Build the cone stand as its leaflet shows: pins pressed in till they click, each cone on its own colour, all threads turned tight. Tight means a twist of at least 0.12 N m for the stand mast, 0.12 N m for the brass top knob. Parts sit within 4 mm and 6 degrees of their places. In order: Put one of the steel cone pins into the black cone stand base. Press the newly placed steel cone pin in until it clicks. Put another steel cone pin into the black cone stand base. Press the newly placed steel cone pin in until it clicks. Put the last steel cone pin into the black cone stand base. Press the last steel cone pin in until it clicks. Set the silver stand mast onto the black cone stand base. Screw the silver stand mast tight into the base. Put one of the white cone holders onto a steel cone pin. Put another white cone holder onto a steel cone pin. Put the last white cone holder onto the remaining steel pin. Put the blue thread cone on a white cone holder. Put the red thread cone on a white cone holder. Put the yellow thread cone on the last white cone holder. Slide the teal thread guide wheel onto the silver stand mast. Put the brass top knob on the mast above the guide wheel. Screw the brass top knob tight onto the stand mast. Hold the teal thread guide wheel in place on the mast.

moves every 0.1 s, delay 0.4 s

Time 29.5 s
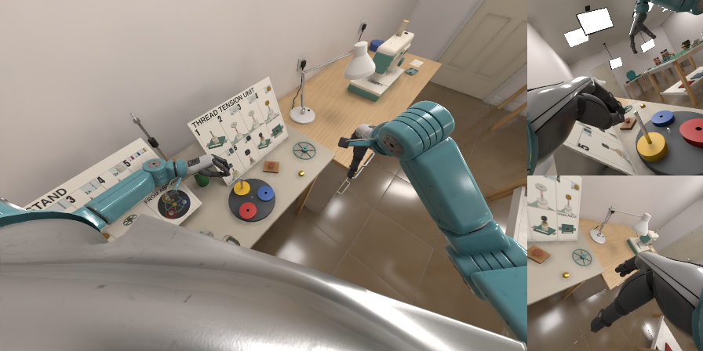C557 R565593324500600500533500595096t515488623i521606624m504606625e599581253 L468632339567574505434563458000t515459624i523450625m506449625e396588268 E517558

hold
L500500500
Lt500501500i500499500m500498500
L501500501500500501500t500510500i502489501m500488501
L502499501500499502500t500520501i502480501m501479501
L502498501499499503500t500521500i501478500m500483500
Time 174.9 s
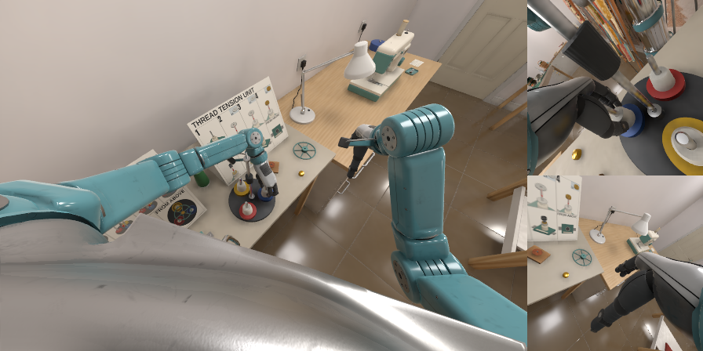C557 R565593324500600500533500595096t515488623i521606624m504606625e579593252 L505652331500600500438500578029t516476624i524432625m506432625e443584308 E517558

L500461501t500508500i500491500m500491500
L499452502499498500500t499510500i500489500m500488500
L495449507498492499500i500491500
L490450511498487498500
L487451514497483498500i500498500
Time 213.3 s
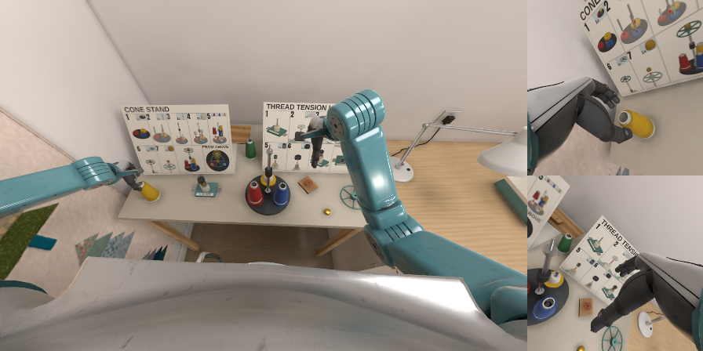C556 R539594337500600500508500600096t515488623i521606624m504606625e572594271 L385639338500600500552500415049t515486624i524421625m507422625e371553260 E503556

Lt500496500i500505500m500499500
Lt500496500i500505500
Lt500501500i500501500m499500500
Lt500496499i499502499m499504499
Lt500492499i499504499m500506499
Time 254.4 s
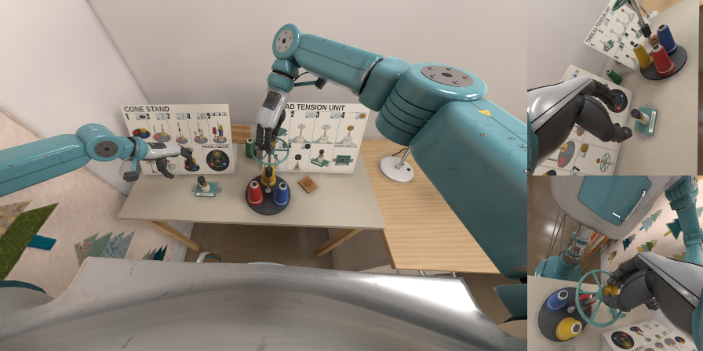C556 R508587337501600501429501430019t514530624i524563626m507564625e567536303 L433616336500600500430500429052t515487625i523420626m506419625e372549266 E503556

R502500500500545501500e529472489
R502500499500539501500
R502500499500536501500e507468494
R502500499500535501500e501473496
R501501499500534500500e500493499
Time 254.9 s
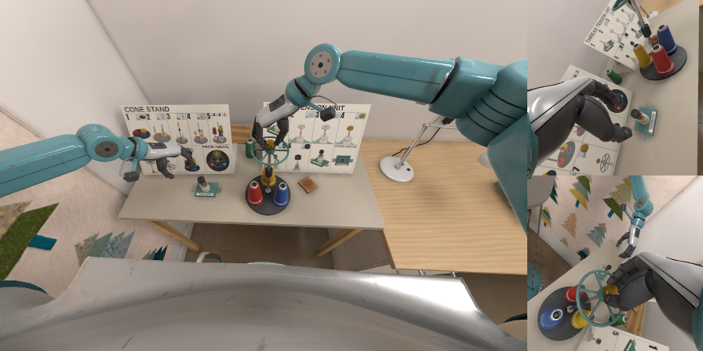C556 R508587337501600500401501514018t514531624i524563626m506564625e591529297 L433617336500600500430500429052t515487625i523420626m506419625e372549266 E503556

R501501499499536500500e499515503
R501500499500543500500
R501500499501549500500
R500500499501552500500
R500500499500553500500
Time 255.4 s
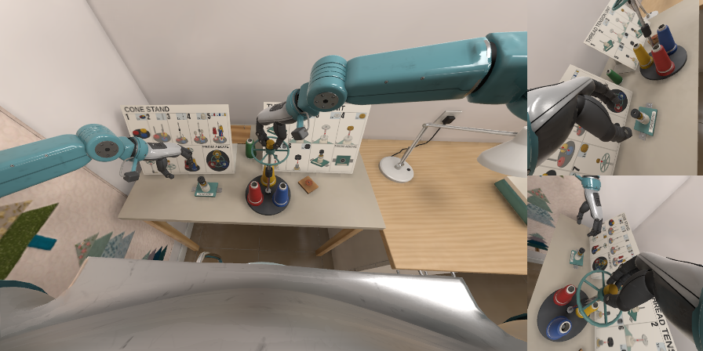C556 R508587337500600499430501571018t514531624i524563626m506564626e592523296 L433617336500600500430500429052t515487625i523420626m506419625e372549266 E503556

R500500500500553499500e454501511
R500500499500553499500e450498508 Le499498500
R500500499500553499500e451499505
R500500500500552499500e452503502 Le500503499
R499500500500552499500
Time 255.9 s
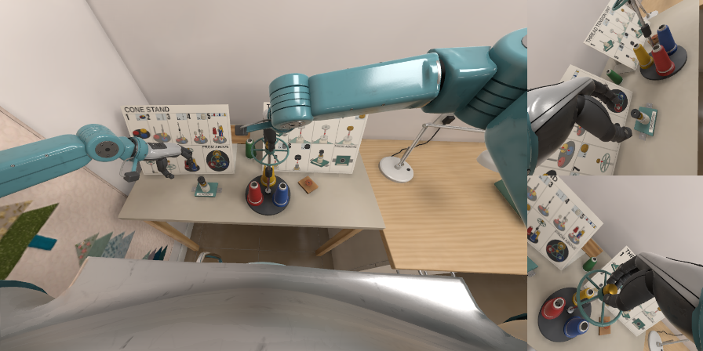C556 R508588337499600499505501600018t515531624i524563626m506564625e581526301 L433617336500600500430500429052t515487625i523420626m506419625e372549266 E503556

R499500500500552499500
R500500500500552499500e462511495
R500500500500546499500e467500493
R499499500501526500500
R500499500501508500500
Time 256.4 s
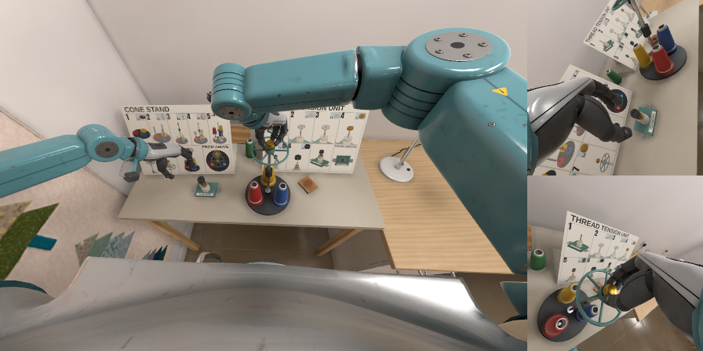C556 R507587337499600500586501552018t515530624i524563626m506563625e557527304 L433617336500600500430500429052t515487625i523420626m506419625e372549266 E503556

hold
Rt500515495m500493497
Rt500510497i499494498m500495498
R500500500500498500500t500502500i500499500m500499500
R500500500500490500500t500499500i500501500m500501500
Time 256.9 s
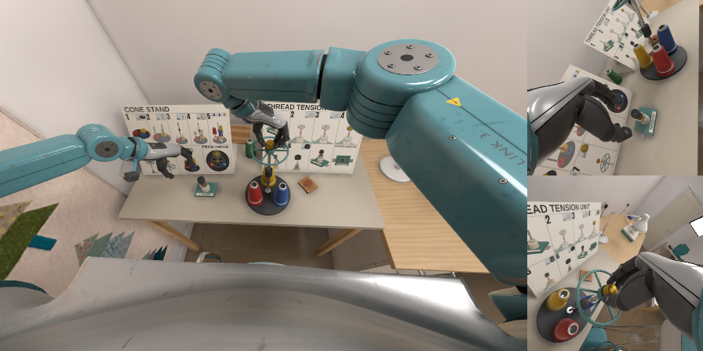C556 R507588337500600500600500502018t515530624i524563626m506563625e543529302 L433617336500600500430500429052t515487625i523420626m506419625e372549266 E503556

R500500499500472500500t500499500i500502500m500502500e520497504
R500501499500455500500t500498500i500502500m500502500
R501501499500448500500t500498500i500502500m500503500e541498505
R501500499500447500500t500496500i500503500m500503500
R500500500499447500500t500498500
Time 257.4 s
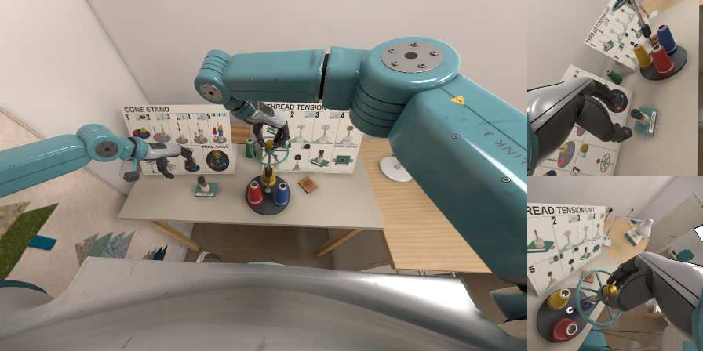C556 R507587337500600500598500521022t515528625i524564626m507564626e547528303 L433617336500600500430500429052t515487625i523420626m506419625e372549266 E503556

R501500500499447500500i499503500
R501500499500447500500i499501499
R501500499500447501500e547495492
R501500500499448501500
R502500501499449500500i500499500
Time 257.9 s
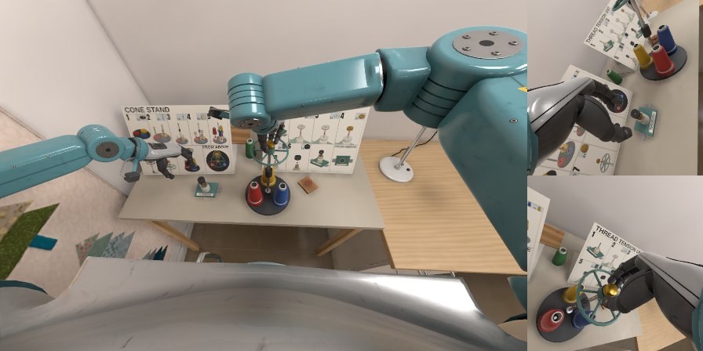C556 R508588337500600500537500593028t515525624i524568626m507568626e569526303 L433617336500600500430500429052t515487625i523420626m506419625e372549266 E503556

R501500501499451501500e531499489
R501500501499454501500
R501499501500459501500
R501500502500462501500
R500500502499463501500
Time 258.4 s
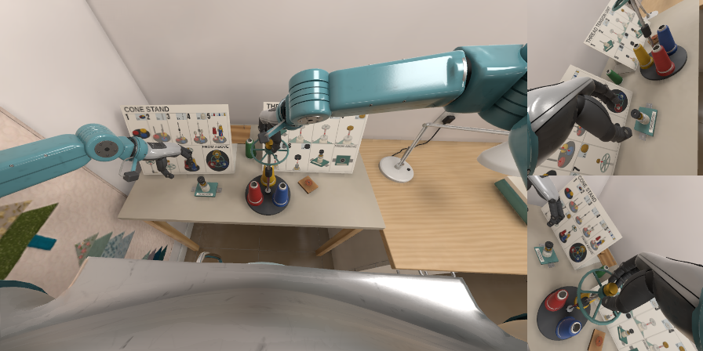C556 R508588336501600500445501584029t515525624i524569626m507568626e590525297 L433617336500600500430500429052t515487625i523420626m506419625e372549266 E503556

R500500502500462500500
R500500501500461500500e486519507
R500500500500459500500
R500500500500453500500
R499500501500449500500
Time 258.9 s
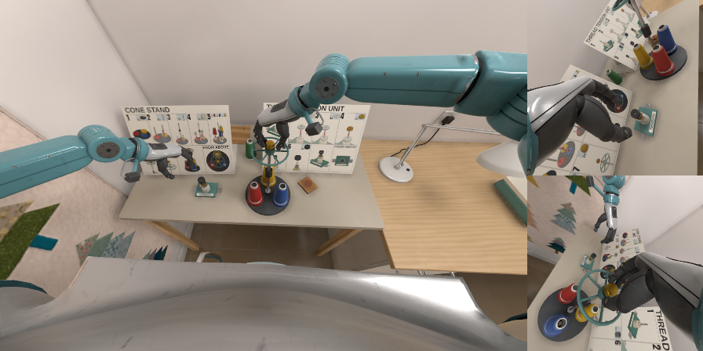C556 R508588337500600500406500533028t515525624i524568626m507569626e594528296 L433617337500600500430500429052t515487625i523420626m506419625e372549266 E503556

R499500501500447500500e443506512
R499500501501446500500
R499500501501447500500
R499501500501453499500
R499500500501472498500
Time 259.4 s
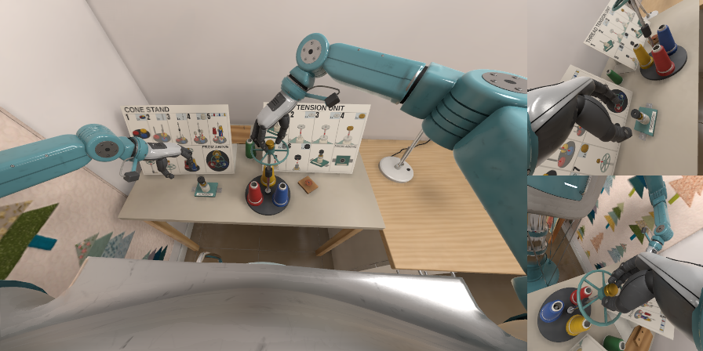C556 R508588337500600500417499444028t515525624i524568626m507569626e573537302 L433617336500600500430500429052t515487625i523420626m506419625e372549266 E503556

R500499500
hold
hold
hold
Rt500501500i500499500m500499500
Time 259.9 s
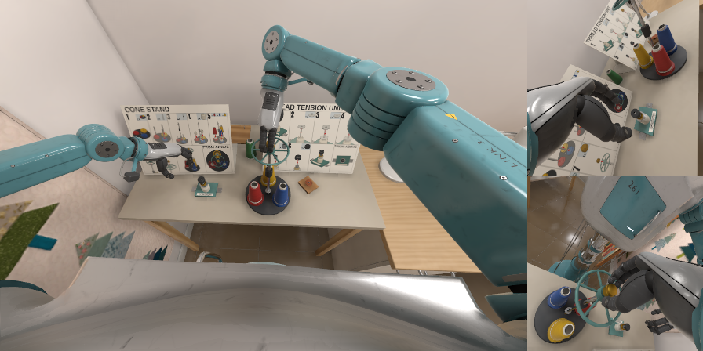C556 R508588337499600500467499405028t515525624i524568626m507568626e548536303 L433617336500600500430500429052t515487625i523420626m506419625e373549266 E503556

R500500501500501500500t500505500i500495500m500494500
R500500501500502500500i500495500
R500500501500505500500t500505500i500494500m500494500
R500501501500509500500t500505500i500500499m500500499
R501501501500521500500t500504499i500497499m500496498e534500504
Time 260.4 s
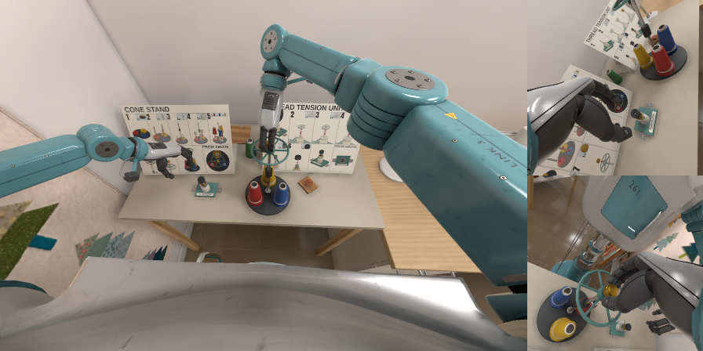C556 R508588338500600500467500406026t515526624i524567626m507567626e548536303 L433617336500600500430500429052t515487625i523420626m506419625e372549266 E503556

R501501501500538500500t501509497i499494498m499493497
R501500500500549500500t502514495i498490497m499490496e569501498
R501500499500553501500
R501500499500553501500e560495489
R501500500500553501500m500492497
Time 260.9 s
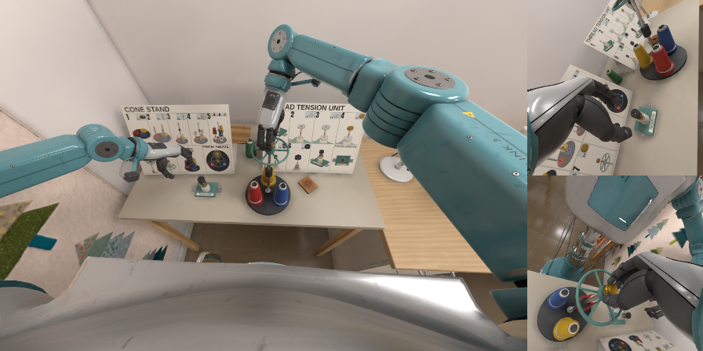C556 R508588338501600500445501416020t515531625i524565626m507565626e555536304 L433617336500600500430500429052t515487625i523420626m506419625e372549266 E503556

R501499500500549501500
R501499500500542502500e523472491
R501500500500538501500
R501499499500536501500
R501500499500534500500e500479497
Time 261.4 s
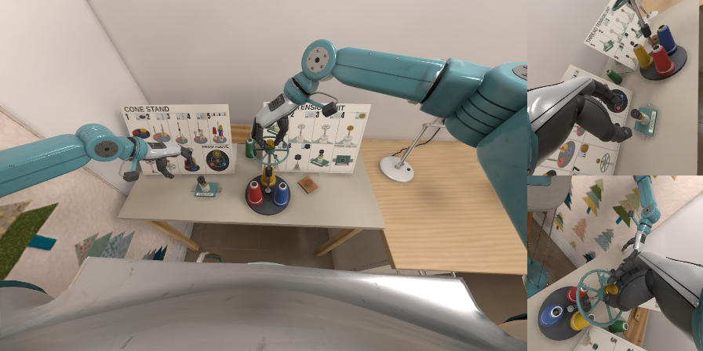C556 R508588337501600500400501504018t515531624i524564625m506564625e589532298 L433616336500600500430500429052t515487625i523420626m506419625e372549266 E503556

R500500499500534500500e500499500
R500500499500538500500e498516504
R500500499500545500500
R500500500501550500500
R499500500501552500500e465499512
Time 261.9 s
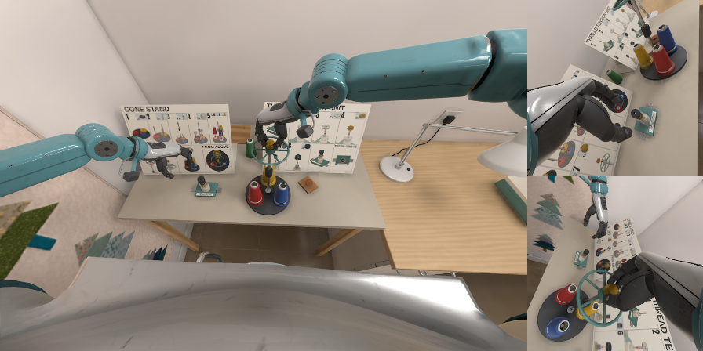C556 R508588337501600500423501564018t515531624i524564625m506564625e592521296 L433616336500600500430500429052t515487625i523420626m506419625e372549266 E503556

R499499500501553499500
R500499500501553499500
R499500500500553499500e450499508
R499499500500553499500
R499499500501553499500
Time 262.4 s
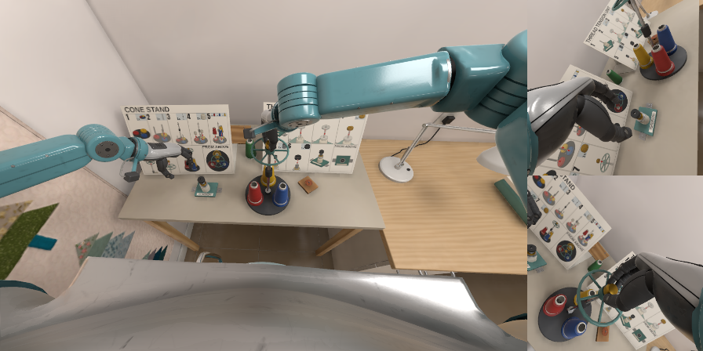C556 R508588337499600499501501600018t515531624i524564625m506564625e579524301 L433617336500600500430500429052t515487625i523420626m506419625e372549266 E503556

R499499501501552499500
R499499501500552499500
R500500500500552499500e460505494
R500499500500540500500e471494494
R499499500501520500500
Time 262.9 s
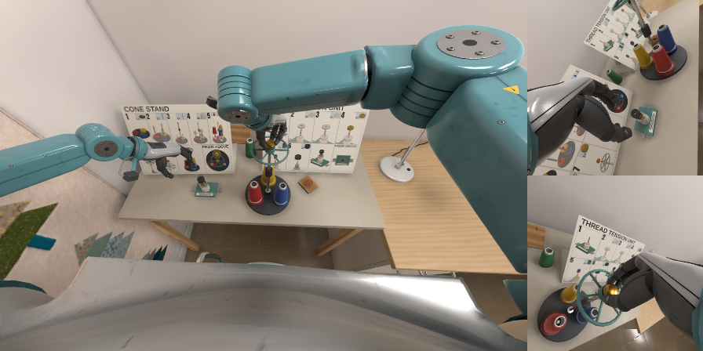C556 R507587337500600500584500555018t515530624i524563625m506563625e555528304 L433616336500600500430500429052t515487625i523420626m506419625e372549266 E503556

hold
R500499500
hold
hold
hold
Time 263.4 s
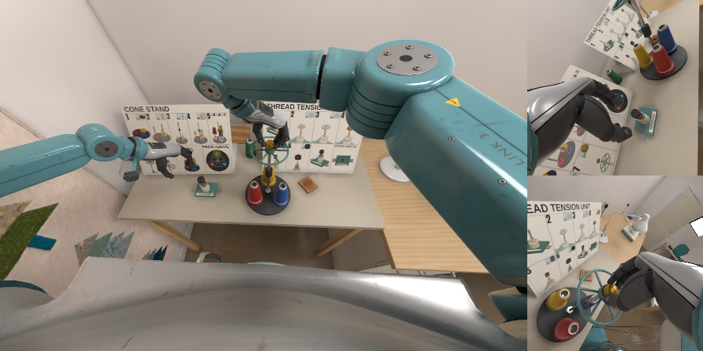C556 R507588337500600500600500501018t515531624i524563625m506563625e543529302 L433616336500600500430500429052t515487625i523420626m506419625e372549266 E503556

R500498500
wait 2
R500499500500498500500t501511497i499494498m500495498
R500499500500493500500t500504499i500498499m500498499
R500499500500476500500t500499500i500501500m500501500
R501499499500458500500t500498500i500501500m500501500e529494506
R501500499500449500500t500498500i500502500m500502500e538496505
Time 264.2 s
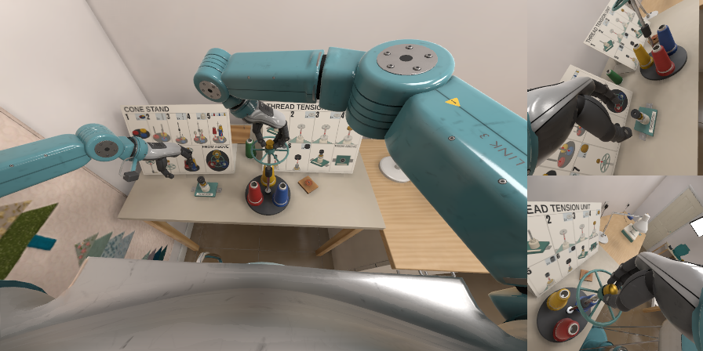C556 R507588337500600500600500502018t515531624i524563625m506563625e543529302 L433616336500600500430500429052t515487625i523420626m506419625e372549266 E503556

R501500499500447500500t500498500i500502500m500502500
R500500499500447500500
R501502499499447500500
R501500500499447500500m500501500
R502500500499447500500t500499500
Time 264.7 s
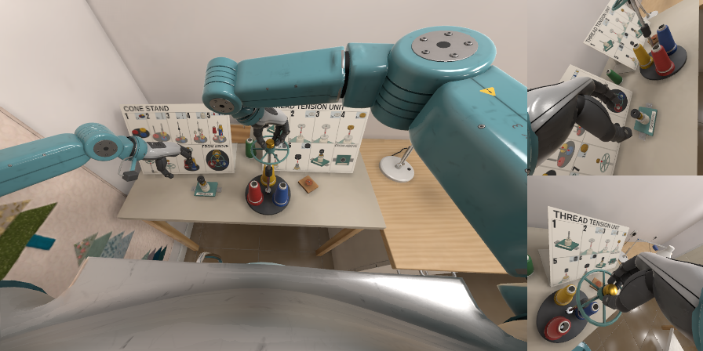C556 R507588337500600500579500561023t515528624i524566625m506566625e559527304 L433617337500600500430500429052t515487625i523420626m506419625e372549266 E503556

R502500499499447501500i500501500
R501500500500448501500
R501501501500451501500
R501501501499454500500
R501501501499458500500
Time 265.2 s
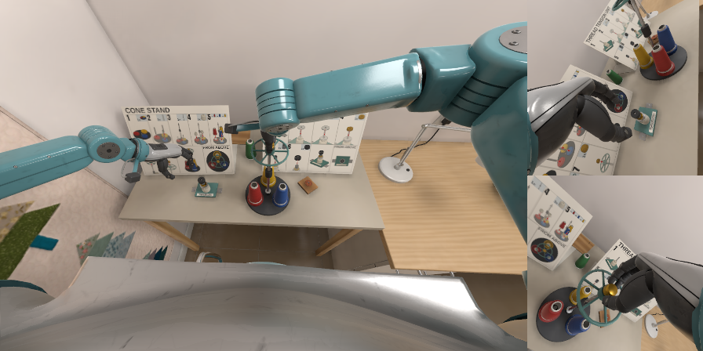C556 R508589337501600500493500600026t515527624i524567625m506567625e583525300 L433618337500600500430500429052t515487625i523420626m506419625e372549266 E503556

R500500502499461501500
R500500502499463501500
R500500501500462501500e494514504
R500500501500460501500
R500499501500458500500
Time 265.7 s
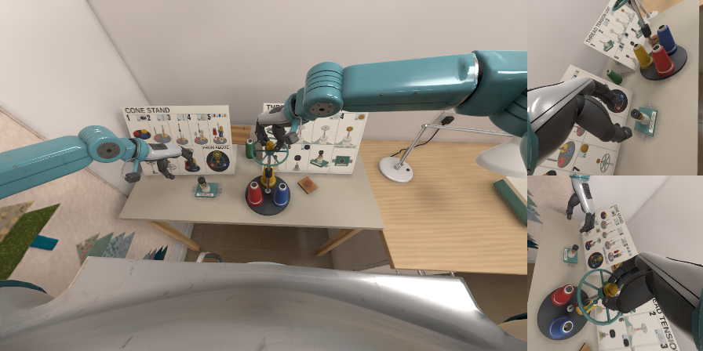C556 R508589337501600500424501565027t515526624i524568625m506568625e593526296 L433618337500600500430500429052t515487625i523420626m506419625e372549266 E503556

R499499501500453500500
R499501500500449500500e456511512
R499501500500447500500i500499500
R499500501501447500500
R499500501501448499500
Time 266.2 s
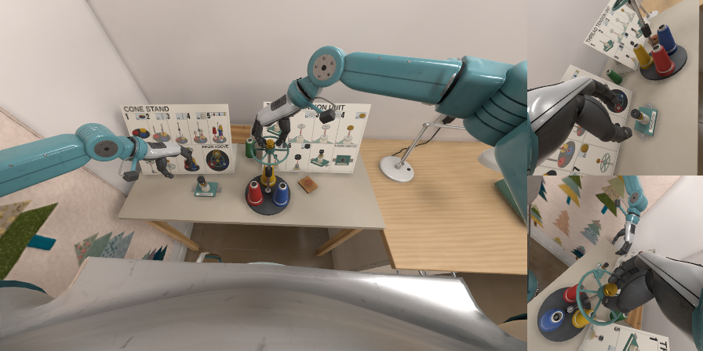C556 R508587337500600500400500490027t515526624i524568625m506568625e585535300 L433616336500600500430500429052t515487625i523420626m506419625e372549266 E503556

R499500501501452499500
R500500500501469499500
R500500500501488498500
R502500501
hold
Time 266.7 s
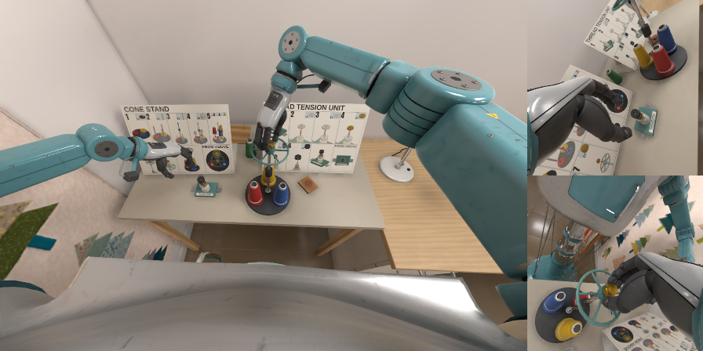C556 R508587338499600500443499418027t515526624i524567625m506568625e560537304 L433616336500600500430500429052t515487625i523420626m506419625e372549266 E503556

Rt500501500i500498500m500497500
R500500500500502499500t500504500i500496500m500495500
R501501500500504500500i500496500m500495500
R501501500500506500500t500504500i500495500m500499499
R501501500500511500500t500499500i500499500m500498499e519498503
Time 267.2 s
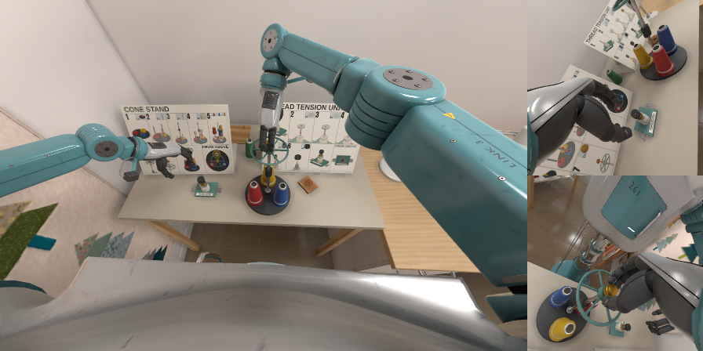C556 R508587338500600500468500405027t515526624i524567625m506568625e547536303 L433616336500600500430500429052t515487625i523420626m506419625e372549266 E503556

R501501501500526500500t501504499i499498499m500496498
R502501501500542500500t501511497i499496498m500493498
R502500500500551500500t502515496i499493498m500491497e568503497
R502500500500553501500
R502500500500553501500i499492498m500491497e559492487
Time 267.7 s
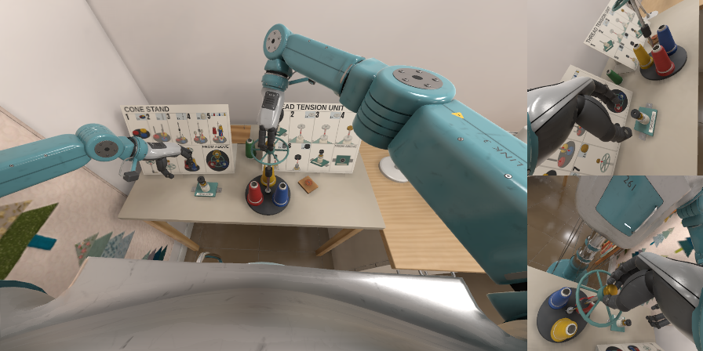C556 R508588338500600500454500411021t515528624i524564626m506565625e557536304 L433616336500600500430500429052t515487625i523420626m506419625e372549266 E503556

R502500500500552501500
R501500499500547501500
R501500499500541501500e521471491
R502500500500537501500
R502500500500535500500
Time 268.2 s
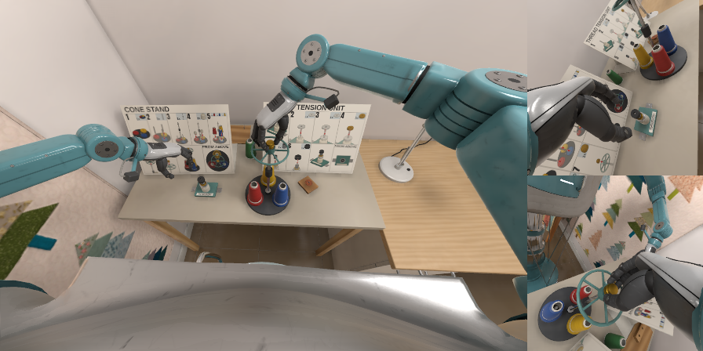C556 R508588337501600500402501483018t515531624i525564625m506565625e587534299 L433617336500600500430500429052t515487625i523420626m506419625e372549266 E503556

R502500499500535500500e499483498
R501501499500535500500e500505501
R501501499500540500500e497518505
R501500499500547500500
R501500500501551500500
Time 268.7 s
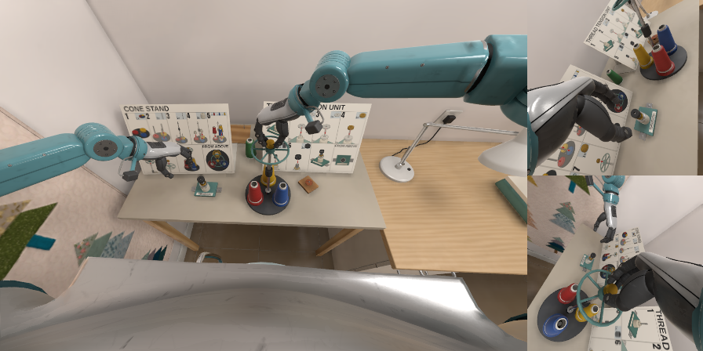C556 R508587337501600500414501552018t516531624i525564625m507565625e593520296 L433616336500600500430500429052t515487625i523420626m506419625e372548266 E503556

R500500500501552499500e463499512
R500500500500553499500
R500500500500553499500e451502510
R500500500501553499500e452498506
R500500500501552499500
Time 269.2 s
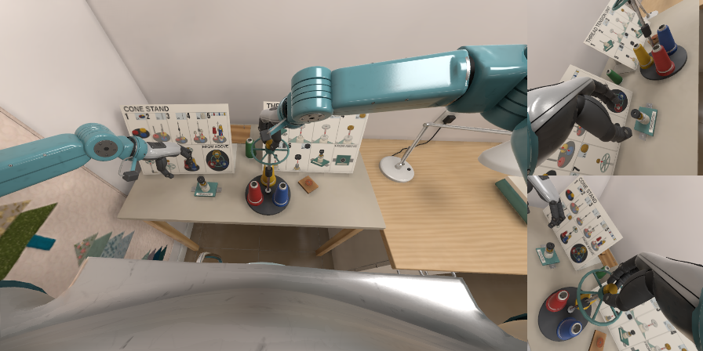C556 R508587337499600500478500598018t516531624i525564625m507564625e583524300 L433616336500600500430500429052t515487625i523420626m506419625e372549266 E503556

R500500501501552499500
R500500501500552500500
R500500501500552500500e462512496
R500500500500551499500e462498493
R500499500500535499500
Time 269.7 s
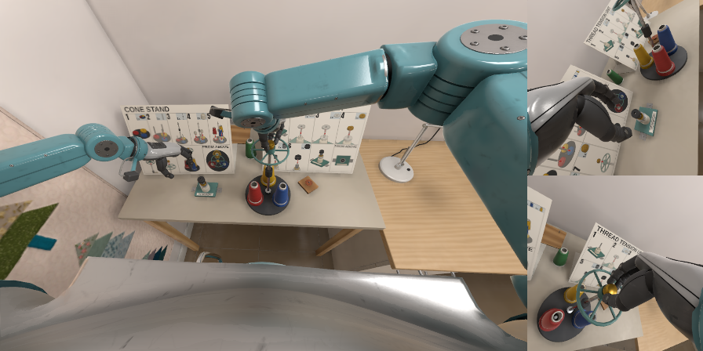C556 R508588337500600500561500579018t516530624i525563625m507563625e563526304 L433617337500600500430500429052t515487625i523420626m506419625e372549266 E503556

R500499500501514500500
Rt500512496i498495498m499494498
Rt499509498i499496499m500495499
Rt500508498i499497499m500496499
R500500500500498500500t500504499i500498500m500498499
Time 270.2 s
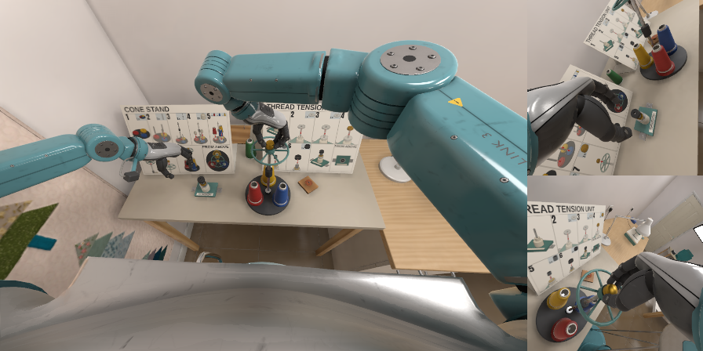C556 R508588337500600500600500502018t516530624i524563625m507563625e544530302 L433617336500600500430500429052t515487625i523420626m506419625e372549266 E503556

R501500500500496500500t501500500i501500500m500500499
R501500500500480500500t500499500i500501500m500501500
R501501500500460500500t500499500i500502500m500502500e528493505
R501500499500450500500t499498500i500503500m500503500e535496506
R501500499500447500500
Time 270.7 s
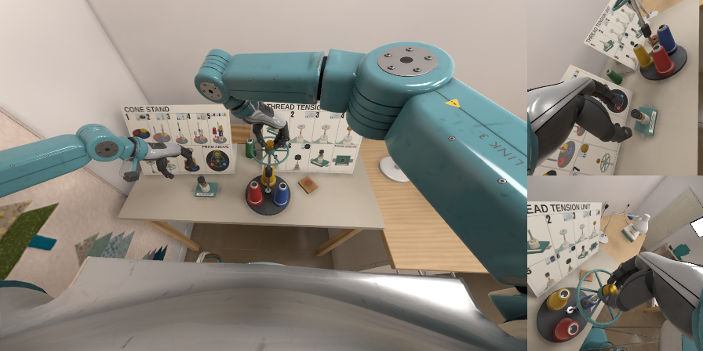C556 R507588337500600500600500503019t516530624i524564625m506564626e544530302 L433617336500600500430500429052t515487625i523420626m506419625e372549266 E503556

R501500499500447500500t499498500
R500499499499447500500t500499500m500502500
R501500499499447500500m500501500
R501500500500447500500t499500500i499500500
R501501500500447501500i499501500
